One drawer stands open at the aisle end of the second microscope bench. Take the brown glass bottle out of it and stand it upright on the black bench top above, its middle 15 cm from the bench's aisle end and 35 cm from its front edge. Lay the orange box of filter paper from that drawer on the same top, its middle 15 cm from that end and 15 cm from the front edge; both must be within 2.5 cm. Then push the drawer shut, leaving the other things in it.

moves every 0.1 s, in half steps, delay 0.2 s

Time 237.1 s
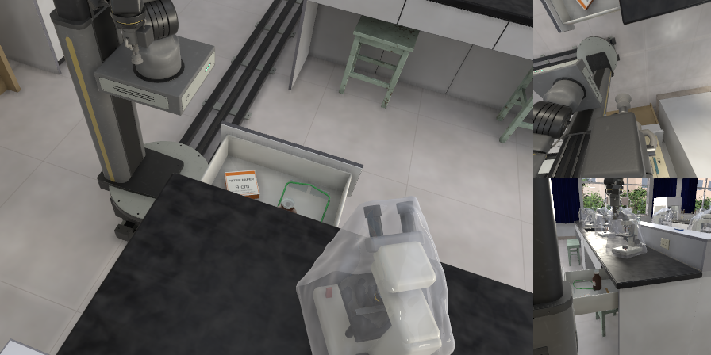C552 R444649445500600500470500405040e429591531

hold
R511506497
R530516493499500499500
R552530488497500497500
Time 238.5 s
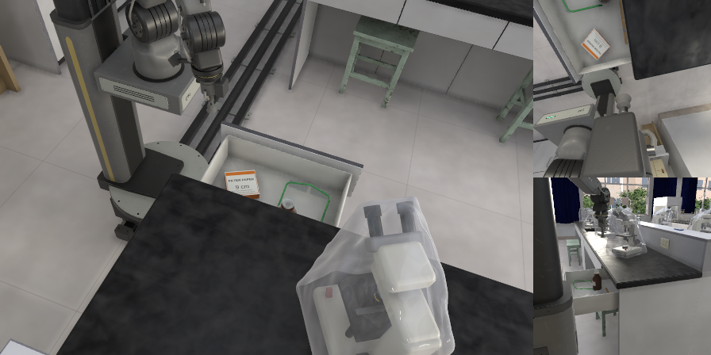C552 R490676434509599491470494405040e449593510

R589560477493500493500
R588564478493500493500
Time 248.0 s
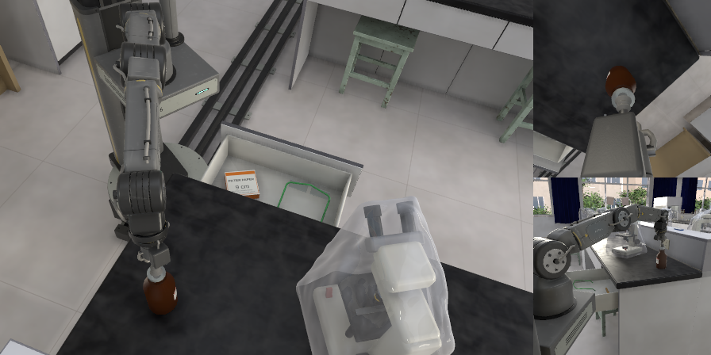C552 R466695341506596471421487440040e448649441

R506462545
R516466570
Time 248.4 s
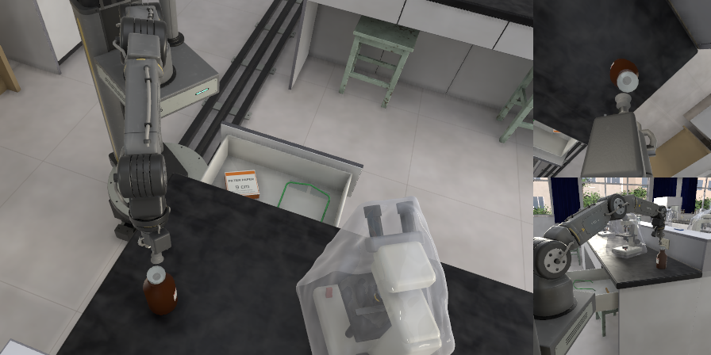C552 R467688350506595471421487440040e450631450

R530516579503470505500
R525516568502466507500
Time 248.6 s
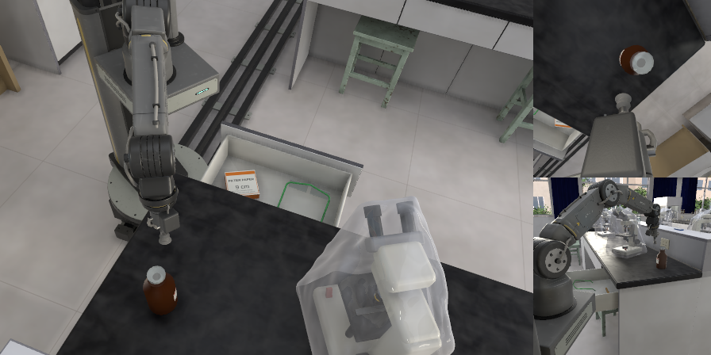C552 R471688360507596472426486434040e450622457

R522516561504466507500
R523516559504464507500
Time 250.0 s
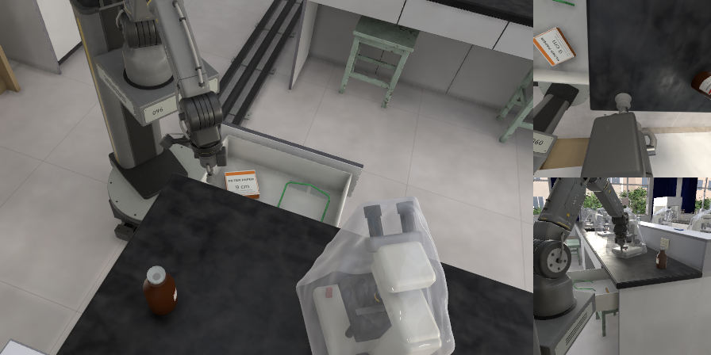C552 R489700407510599489514488402040e448604477

R522516561502464507500
R522516561502464507500
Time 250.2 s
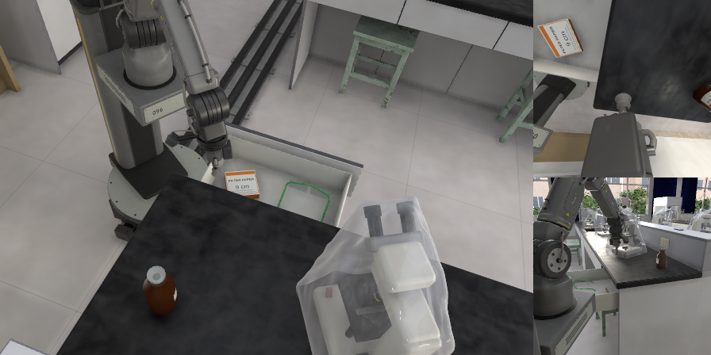C552 R491702414509599491528489405040e449603479

R525514559505464505500
R523514559505466505500
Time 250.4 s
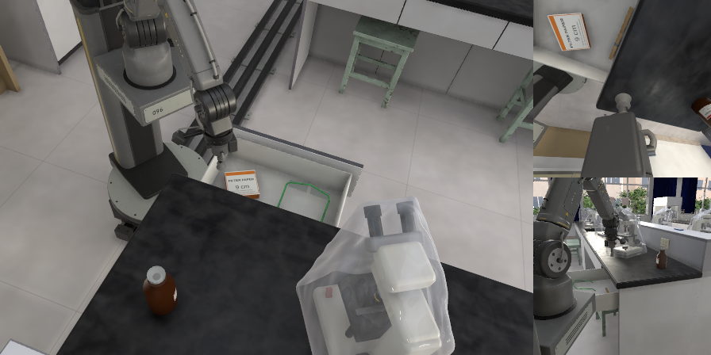C552 R494704421507600493541491409040e449602481

R523516559502464507500
R525518559502464507500
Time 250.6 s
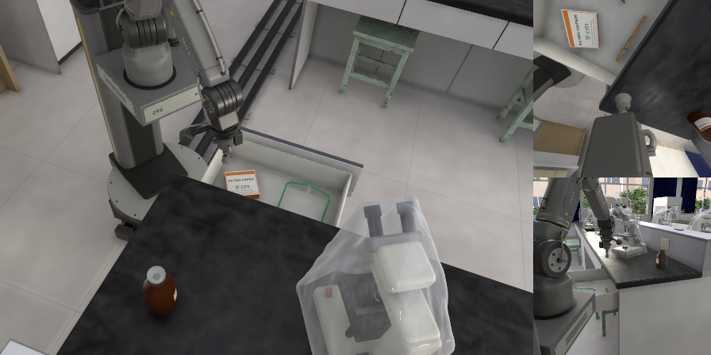C552 R496705427506600496553493415040e450602482

R521522557505464505500
R521528557505466505500
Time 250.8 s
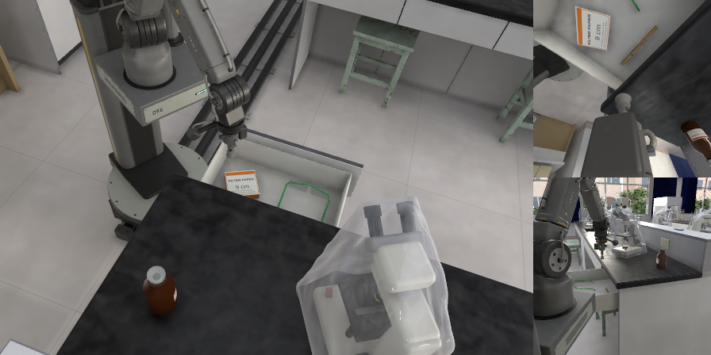C552 R499707434504600497564495424040e451601483

R524542563503472505500
R526558570501478504500
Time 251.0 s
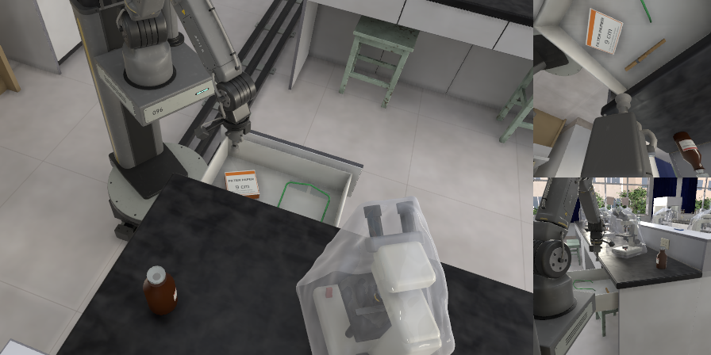C552 R501710440502600499574498433040e452602483

R524576561500488502500
R519590550500496500500
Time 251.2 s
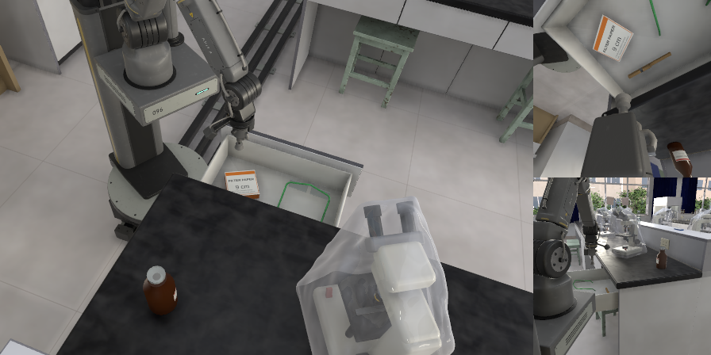C552 R504716448500600500580500440040e456603483

R511598531
R506600516
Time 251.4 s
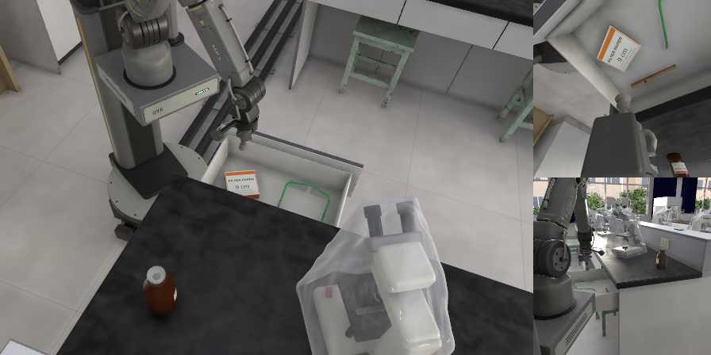C552 R507726453500600500581500441040e462607480

R502594507
R500582502
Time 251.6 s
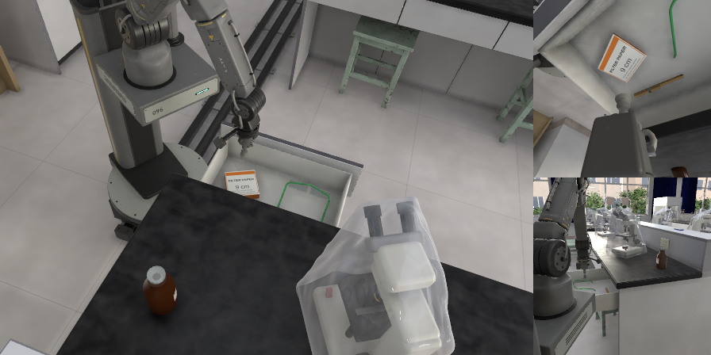C552 R507738455500600500581500441040e468613476

R500560500
R500542500
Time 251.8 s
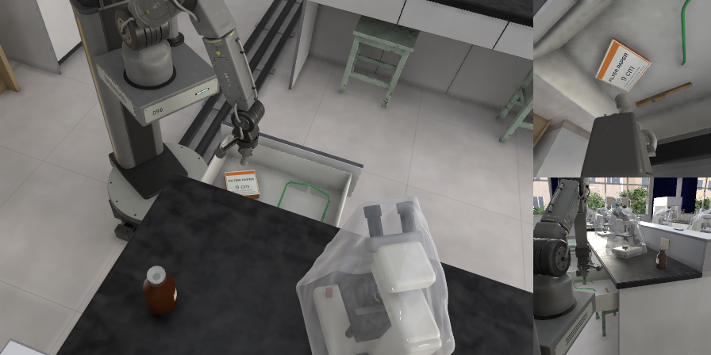C552 R507747455500600500581500441040e473619473

R500522500
hold
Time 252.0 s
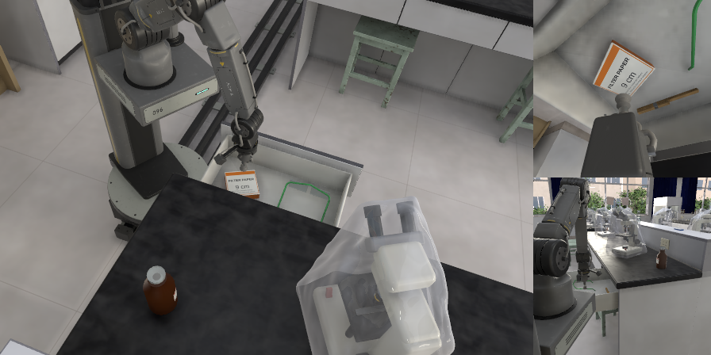C552 R508752455500600500581500441040e476623472

hold
R500516500500500500460
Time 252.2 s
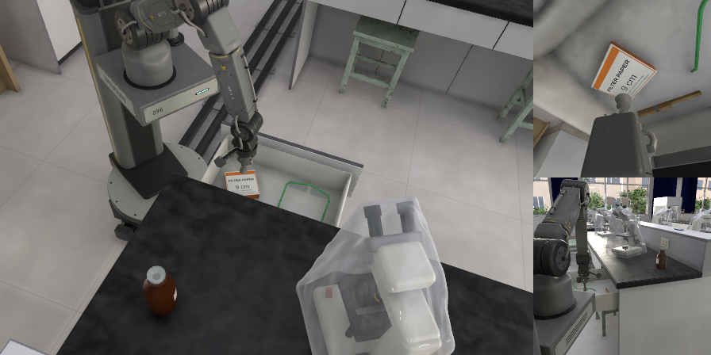C552 R508753455500600500581500441040e477623471

R500532500
R500540500
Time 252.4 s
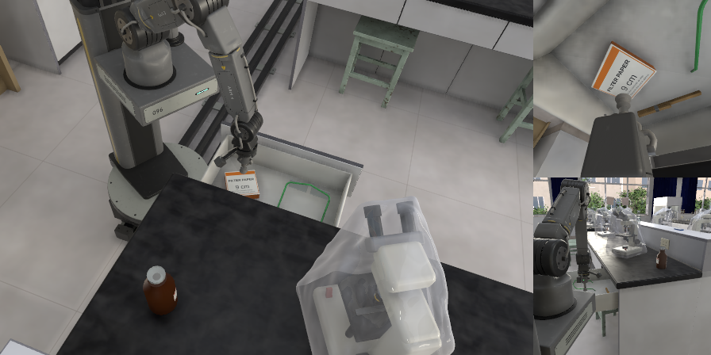C552 R507754455500600500581500441040e477624471

R500538500
R500536500
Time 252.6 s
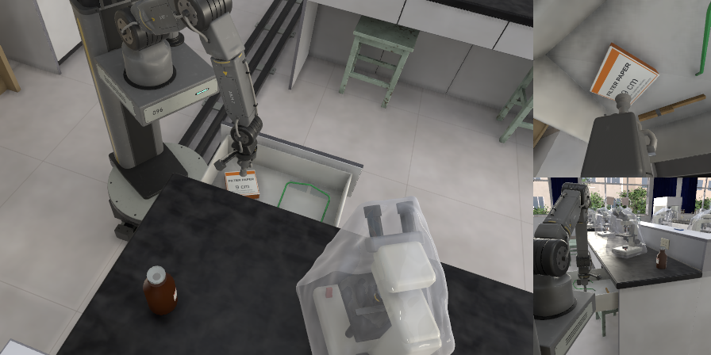C552 R508759455500600500581500441040e479628470

R500532500
R500526500
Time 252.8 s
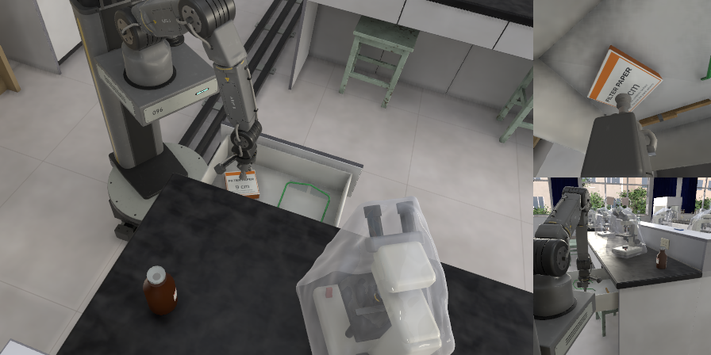C552 R508763455500600500581500441000e481631469

R500522500
R500516500
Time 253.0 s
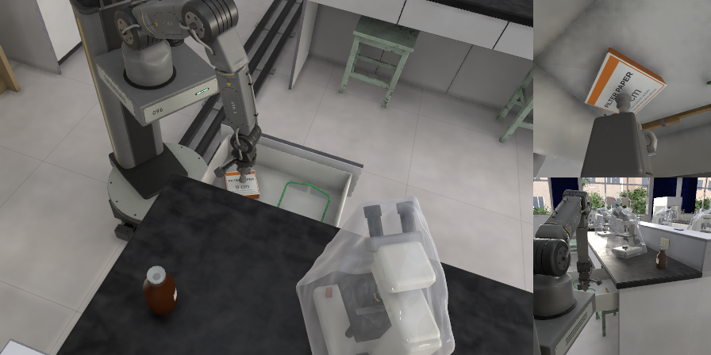C552 R508766455500600500581500441000e483633468

R500512500
hold
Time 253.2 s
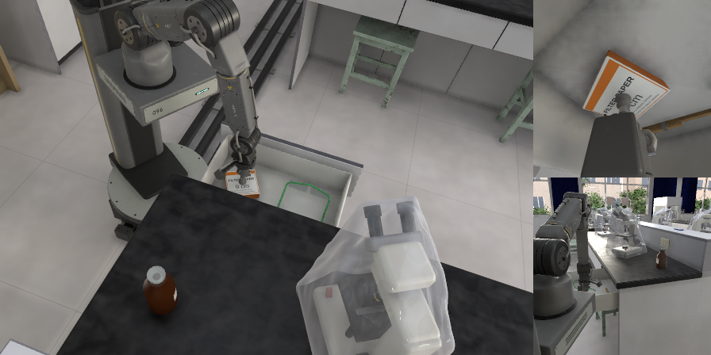C552 R507768455500600500581500441000e484635468

hold
R500492500
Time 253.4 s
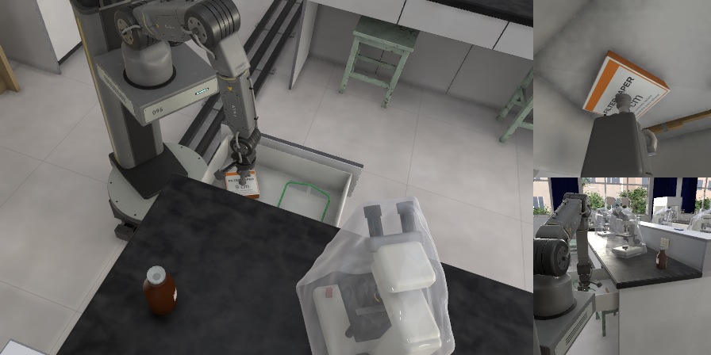C552 R508768455500600500581500441000e484635468

R500472500
R500446500
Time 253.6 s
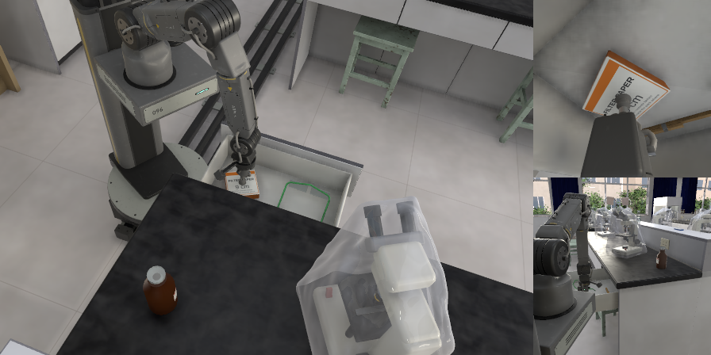C552 R508767456500600500581500441000e483635468

R500426500e468440521
R500406498e458430529
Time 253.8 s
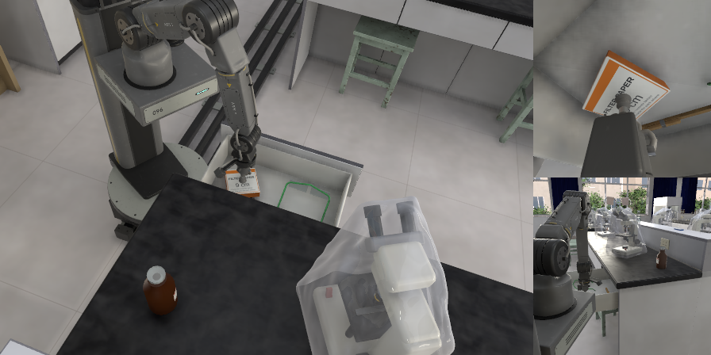C552 R507762456500600500581500441000e481630469

R500396500
R498392500
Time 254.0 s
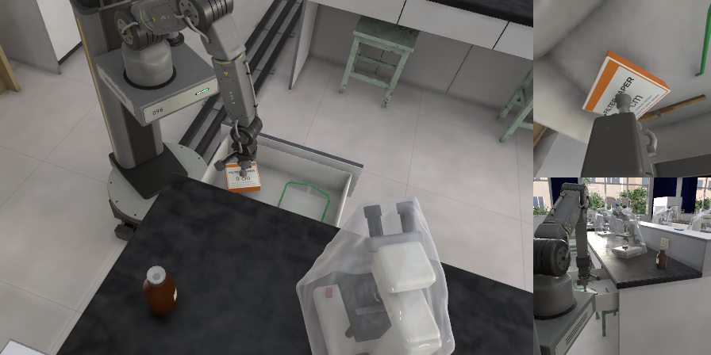C552 R508751455500600500581499441000e476622473

R499392498
R497392487
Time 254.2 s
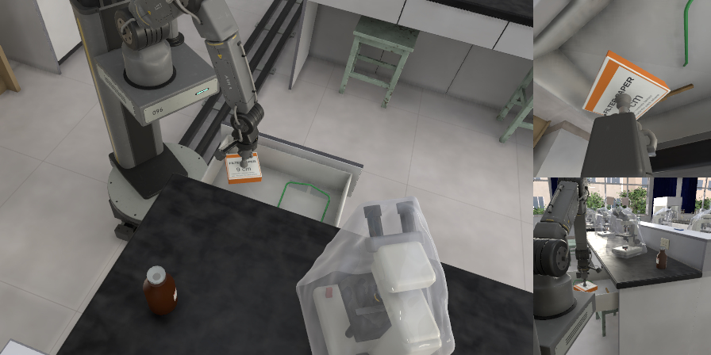C552 R507739455500600500581499441000e470614477

R492398471
R481416448
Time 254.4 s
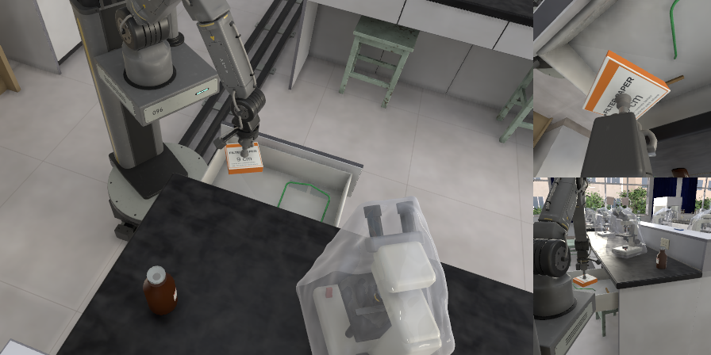C552 R507727454500600500581499441000e463607481

R473436426
R468462408
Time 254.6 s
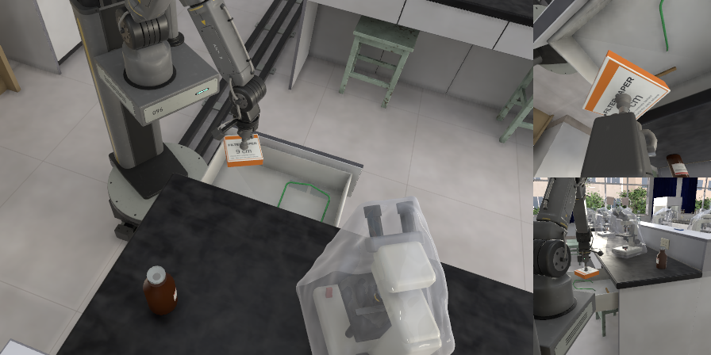C552 R505718449500600500581500441000e457604483

R464486399
R463498397
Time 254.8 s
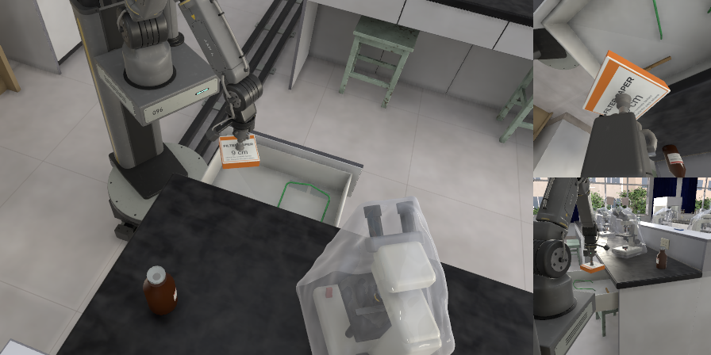C552 R502713439500600500581500441000e453604481

R463502397
R465504397
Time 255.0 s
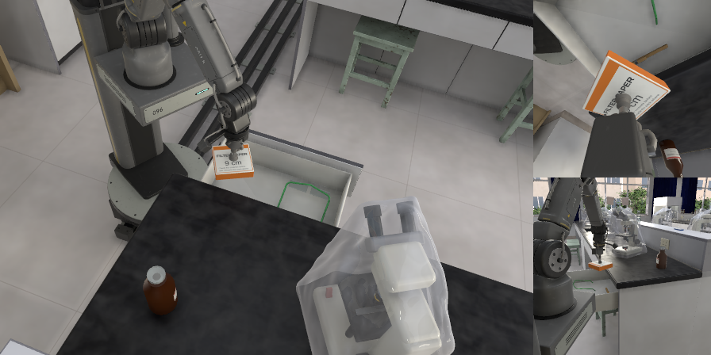C552 R497712428500600501581500441000e452606475

R464504399
R465504405
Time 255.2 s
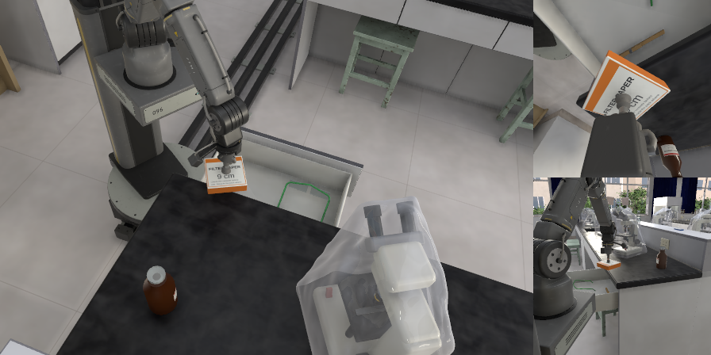C552 R494713416500600501581500441000e451610470

R468506412
R472510421
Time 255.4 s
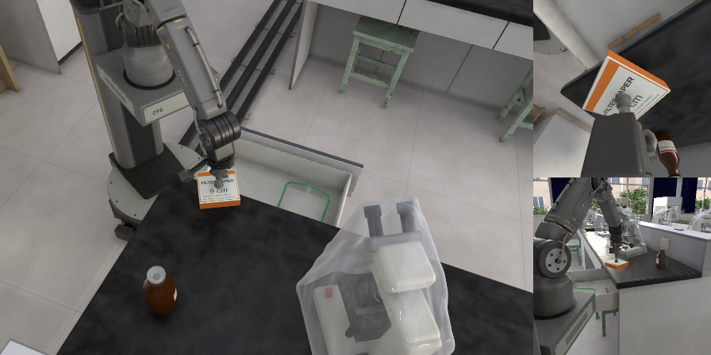C552 R490713405500600501581500441000e449614464

R475514430
R479520443
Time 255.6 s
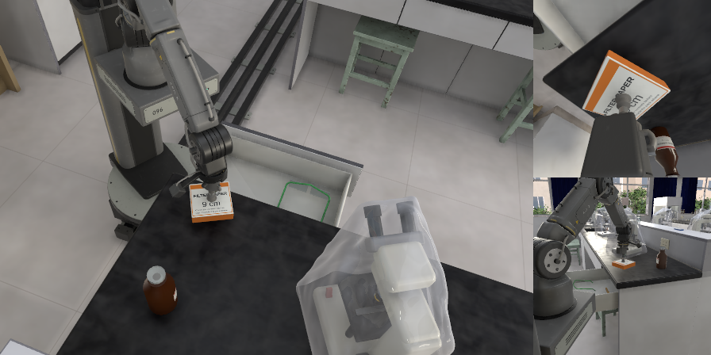C552 R486714396500600501581500441000e448618459

R484526455
R490528473
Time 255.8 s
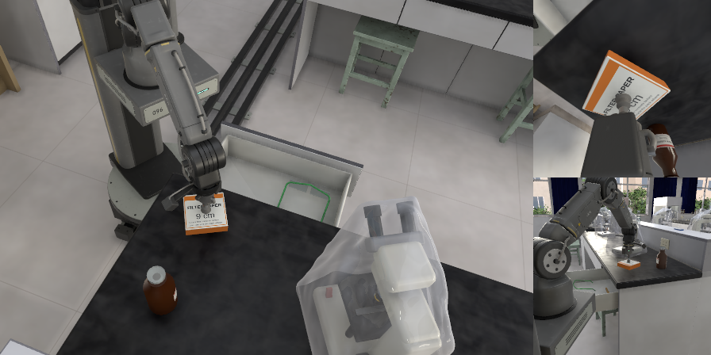C552 R484716390500600501581500441000e448623456

R497530487
R499524496
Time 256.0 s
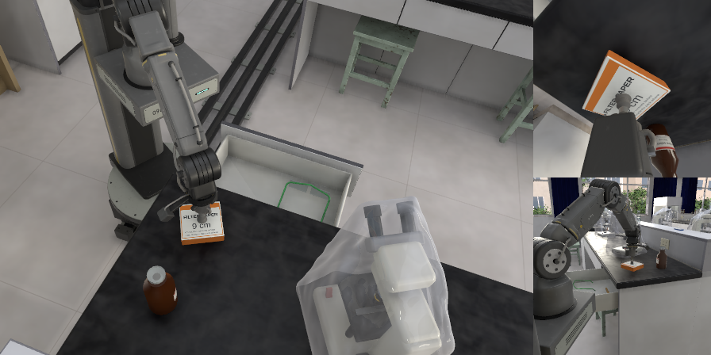C552 R483720386500600500581500441000e448626453

R500518500
hold
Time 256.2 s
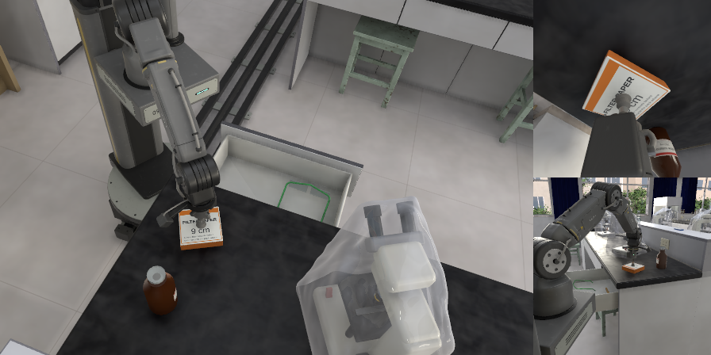C552 R483723386500600500581500441000e448628452

hold
hold
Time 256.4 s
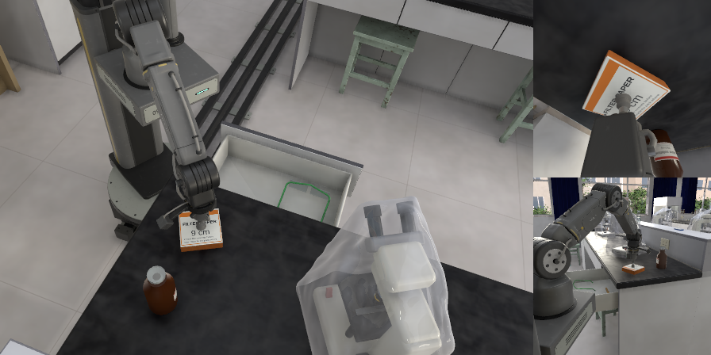C552 R482723386500600500581500441000e448628452

R500504500500500500530
hold
hold
